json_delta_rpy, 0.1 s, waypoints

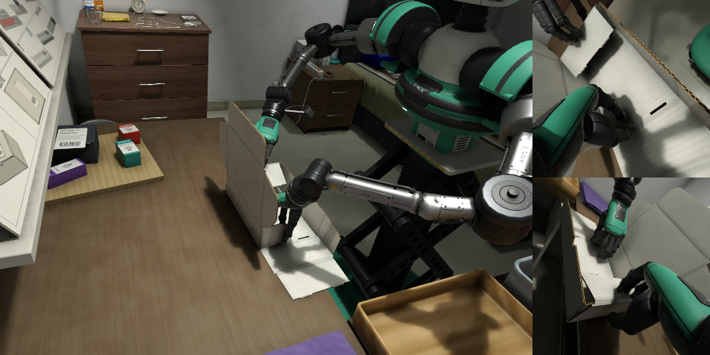R 466 -131 838, 25 19 -95, 48 83 29, 39, tips 15 20 124, 20 70 125, 4 78 126, -13 73 120, -27 76 109. L 490 100 786, 13 20 -97, -7 98 19, 25, tips 15 -34 125, 20 -46 120, 4 -101 124, -13 -107 121, -28 -103 103. Base. Camera 823 691 1402, -34 -75 -56, -93 34 11

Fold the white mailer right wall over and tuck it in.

{"right": {"position": {"x": 10.3, "y": 4.7, "z": -8.0}, "rotation": {"roll": -3.8, "pitch": 5.4, "yaw": 13.0}, "grip": 0.39, "thumb": {"thumb_x": 0.1, "thumb_y": -0.1, "thumb_z": -0.3}, "index": {"index_x": 1.3, "index_y": 2.5, "index_z": 0.6}, "middle": {"middle_x": -0.2, "middle_y": -4.5, "middle_z": -0.5}, "ring": {"ring_x": -0.1, "ring_y": 2.3, "ring_z": 1.1}, "little": {"little_x": 0.0, "little_y": -0.2, "little_z": 0.0}}, "left": {"position": {"x": -0.1, "y": 0.8, "z": -5.2}, "rotation": {"roll": 0.6, "pitch": 0.5, "yaw": -0.2}, "grip": 0.11, "thumb": {"thumb_x": 1.5, "thumb_y": -18.7, "thumb_z": -6.3}, "index": {"index_x": 0.2, "index_y": 11.0, "index_z": -5.9}, "middle": {"middle_x": 0.3, "middle_y": -4.0, "middle_z": 0.9}, "ring": {"ring_x": 0.0, "ring_y": -0.1, "ring_z": 0.0}, "little": {"little_x": -0.3, "little_y": -1.6, "little_z": -0.4}}, "base": {"forward": -0.2, "left": 0.2, "turn_left": 0.0}}
